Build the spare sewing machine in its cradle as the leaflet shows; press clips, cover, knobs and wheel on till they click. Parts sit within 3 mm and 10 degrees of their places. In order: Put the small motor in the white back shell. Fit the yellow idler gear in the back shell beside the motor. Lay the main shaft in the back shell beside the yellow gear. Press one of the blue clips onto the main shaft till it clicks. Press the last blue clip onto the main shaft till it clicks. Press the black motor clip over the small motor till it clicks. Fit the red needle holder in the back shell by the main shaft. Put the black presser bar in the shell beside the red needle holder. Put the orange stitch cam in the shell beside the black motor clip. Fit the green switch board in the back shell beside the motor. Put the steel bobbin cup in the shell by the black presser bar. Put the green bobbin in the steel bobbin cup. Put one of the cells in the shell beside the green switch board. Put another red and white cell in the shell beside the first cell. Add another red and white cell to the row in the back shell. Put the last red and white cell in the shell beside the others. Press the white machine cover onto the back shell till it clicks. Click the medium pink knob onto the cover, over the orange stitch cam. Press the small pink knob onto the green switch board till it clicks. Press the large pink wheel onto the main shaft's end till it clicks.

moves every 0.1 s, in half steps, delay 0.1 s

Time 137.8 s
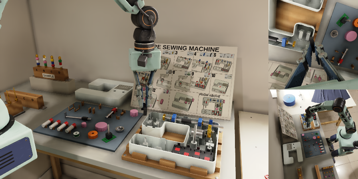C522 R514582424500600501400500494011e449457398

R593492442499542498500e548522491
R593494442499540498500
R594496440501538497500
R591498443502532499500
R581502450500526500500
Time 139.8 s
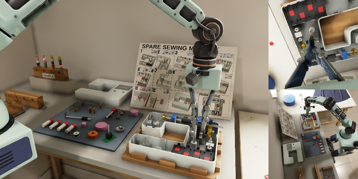C522 R550590401502600499408502538011e474475396

R500512500
R500518500
R500526500
R500532500
R500534500
hold
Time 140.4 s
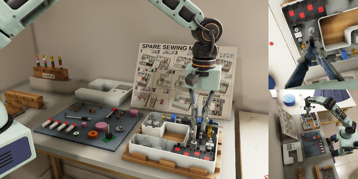C522 R550590401502600500408502538010e474475396

hold
R500520500
R500508500
R500504500
R500502500501500502510
R500500500501500502508
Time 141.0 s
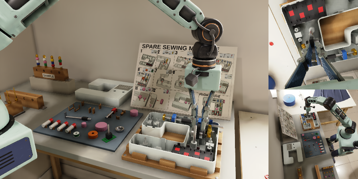C522 R550590401502600500408502539011e474475396

hold
hold
hold
hold
R500482500500498500500
R497466503500490500500
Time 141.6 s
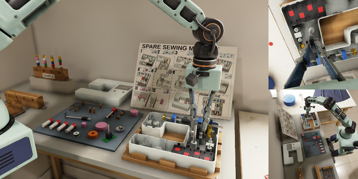C522 R550589401501600500407501538019e473474396

R482460514500472500500
R468466526500452500500
R457478537500436500500
R447490545501426502500
R444498547499424503500
